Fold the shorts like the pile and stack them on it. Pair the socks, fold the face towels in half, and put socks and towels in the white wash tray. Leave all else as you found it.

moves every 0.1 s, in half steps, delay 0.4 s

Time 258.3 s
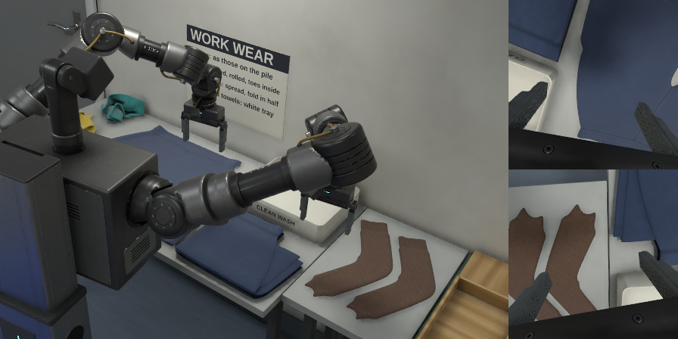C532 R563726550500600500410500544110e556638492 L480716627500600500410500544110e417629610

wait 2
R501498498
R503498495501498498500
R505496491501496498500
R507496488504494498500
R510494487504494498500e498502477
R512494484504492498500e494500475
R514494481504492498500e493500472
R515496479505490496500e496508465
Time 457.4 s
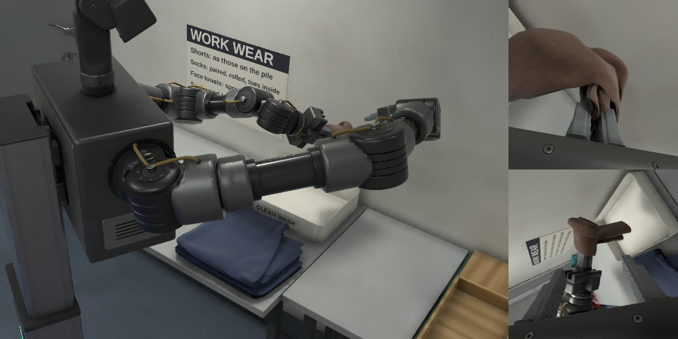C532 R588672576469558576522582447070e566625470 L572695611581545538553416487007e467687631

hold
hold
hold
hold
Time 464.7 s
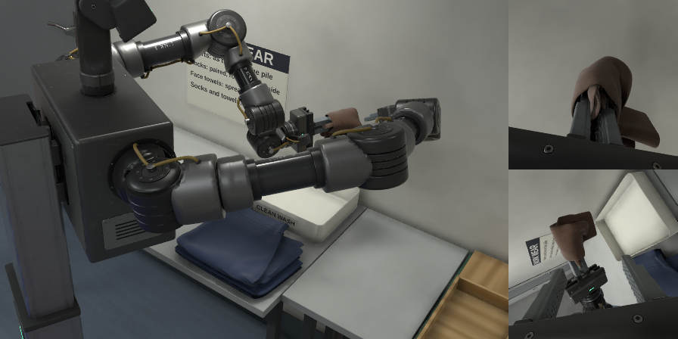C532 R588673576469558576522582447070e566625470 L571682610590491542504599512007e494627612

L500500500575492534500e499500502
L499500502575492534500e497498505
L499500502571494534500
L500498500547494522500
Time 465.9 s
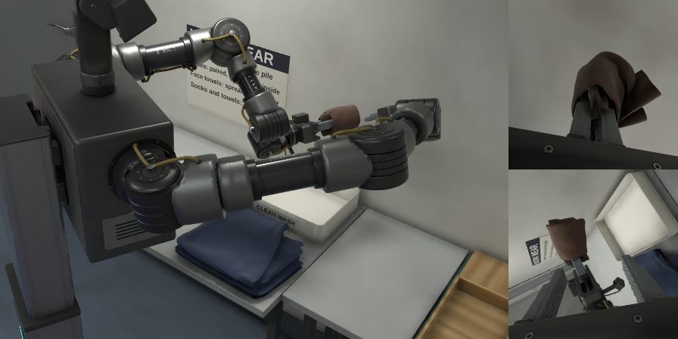C532 R588673576469558576522582447070e566625470 L571682610590491543463534586007e495630610

L497500501502500501500
hold
hold
hold
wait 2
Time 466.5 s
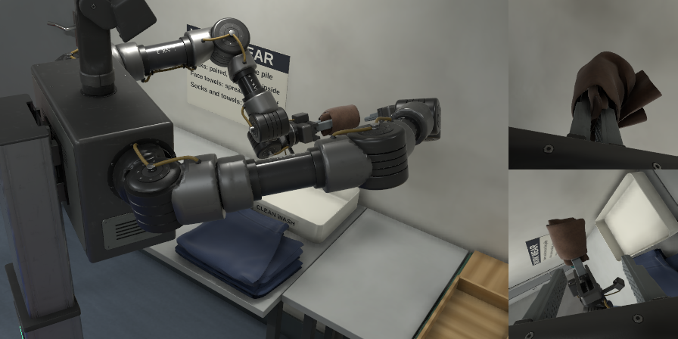C532 R588673575469558576522582447070e566625470 L571682610590491543462534586007e495630610

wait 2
R482504515490500494507 L499512483500502500500e498510508
R466508528478502486514 L498524466499504502500e499524509
R458510538470502479500e475438560 L496532457e500538507
R461512537469502478509 L492530460501504503500e503538499
R468512532469500478500 L494526464501504503500
R473516528469502481505 L498524466501504503500
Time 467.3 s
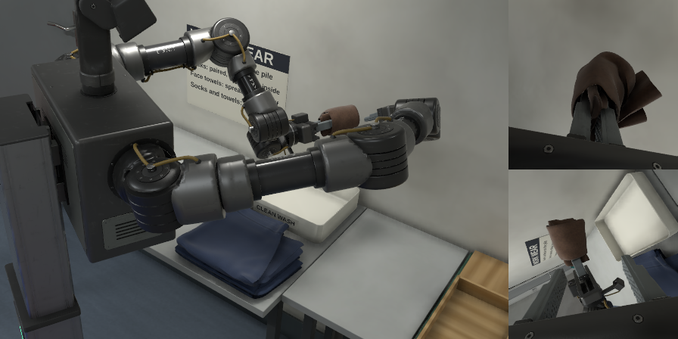C532 R586673577470561573524579444074e565622473 L571683608590491542463534586007e495632611

R480512525471502482500 L500520469
R483514527472504480504 L499516476501502503500
R485516528474504482500 L497514482
R487518529474504482505 L496512483500504500500
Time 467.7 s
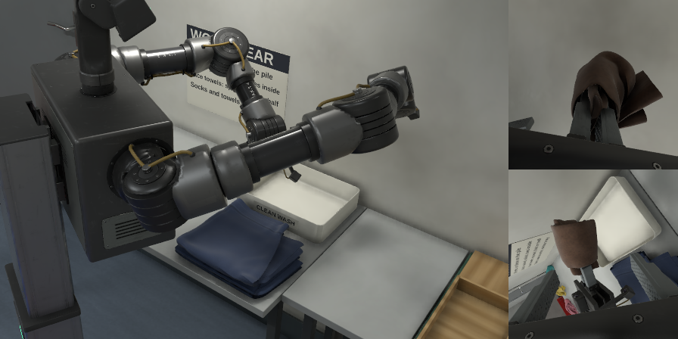C532 R578676584482580557534559427095e558611487 L570690600591493540465534587007e496639610

R493520526474502482500 L498512485
R497518524476502483500 L498508487
R499510516484502488500 L500504493501500503500
hold
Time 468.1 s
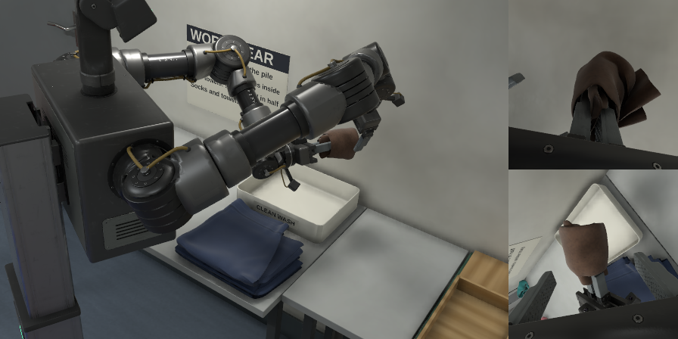C532 R575679589493590544538543418104e549607503 L570692596592494539465534587007e496643609

hold
hold
R501500498
hold
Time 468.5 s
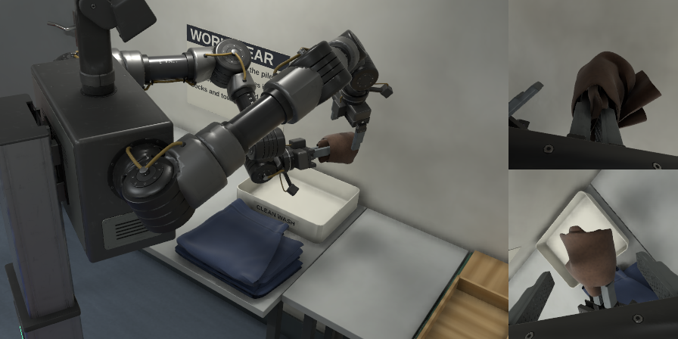C532 R575682594502595531540527413104e541607514 L570694594592495538466534588007e497644609

hold
L499500502
hold
L500500500
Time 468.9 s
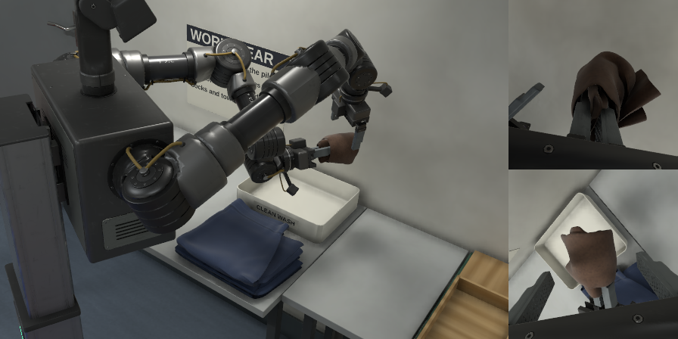C532 R575682593502595531540527413104e541607514 L570694593592495538466534588007e497644608

hold
hold
hold
hold
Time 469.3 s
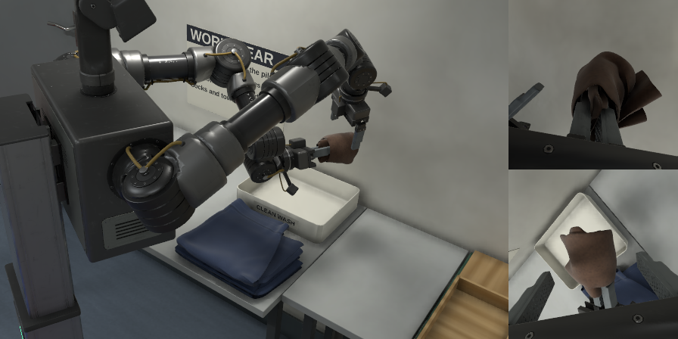C532 R575682593502595531540527413104e541607514 L570694594592495538466534588007e497643608

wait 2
R500526507
R499552516500500500497
R498570522
R500568523
R499570521
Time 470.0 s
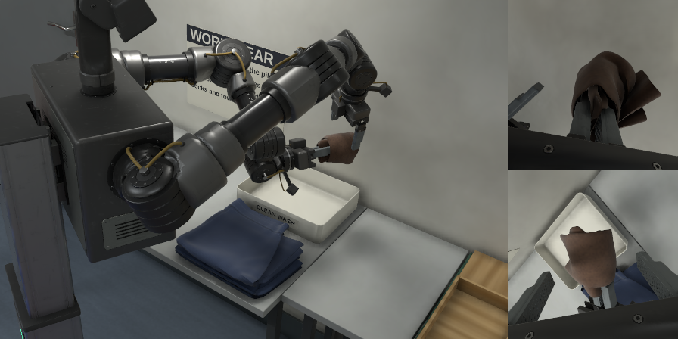C532 R575685594502595531540527413104e541608515 L570694594592495538466534588007e497643608

R498564518
R498540511
R500516504
hold
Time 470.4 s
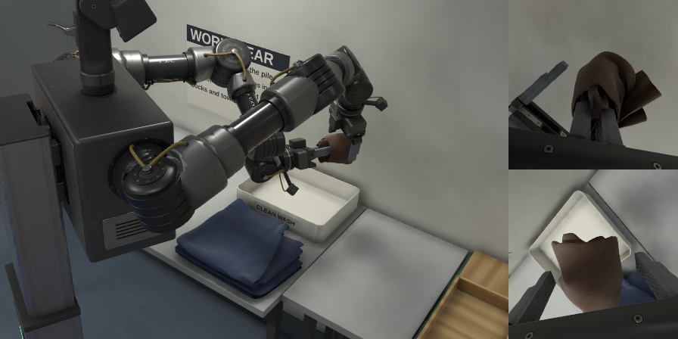C532 R575697598502595531540527413101e540619520 L570694594592495538466534588007e497643608

R500500500500500500496
hold
R500500500500500500496
hold
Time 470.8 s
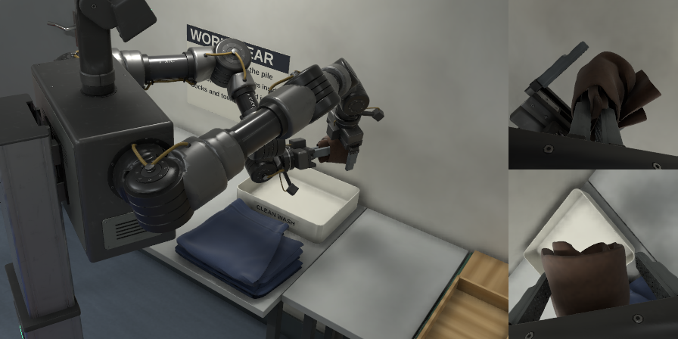C532 R575702599502595531540527413101e540623522 L570694594592495538466534588007e497643608

R498498499500500500496
R498498499
R498500499500500500496
R500500500
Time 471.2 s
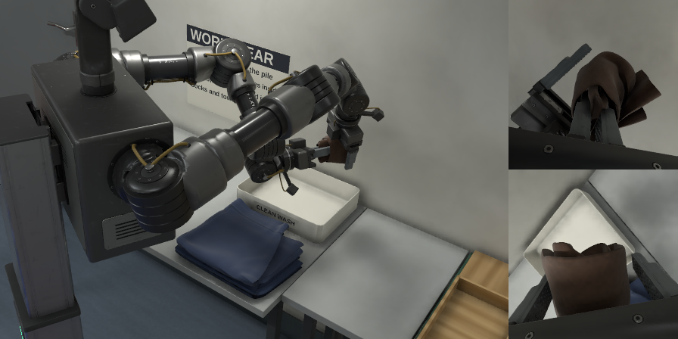C532 R575702599502595531540527413089e540623522 L570694594592495538466534588007e497643608

R500500500500500500496
hold
R500500500500500500496
hold
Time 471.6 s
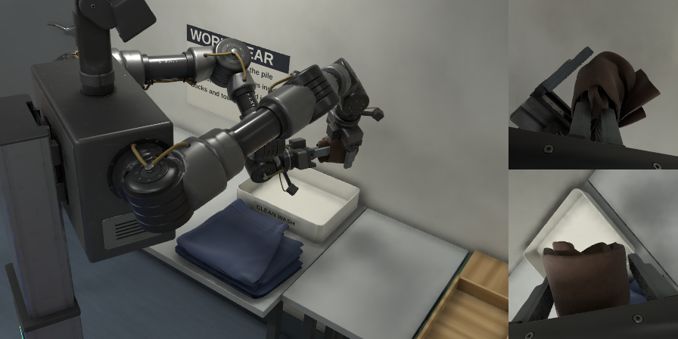C532 R575702599502595531540527413085e540623522 L570694594592495538466534588007e497643608

R498500499500500500496
hold
R500498500500500500496
hold
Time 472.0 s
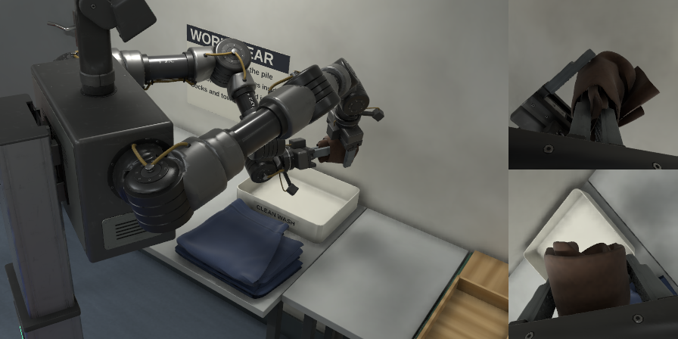C532 R575702599502595531540527413077e540623522 L570694594592495538466534588007e497643608

R500500500500500500496
hold
R500500500500500500496
hold
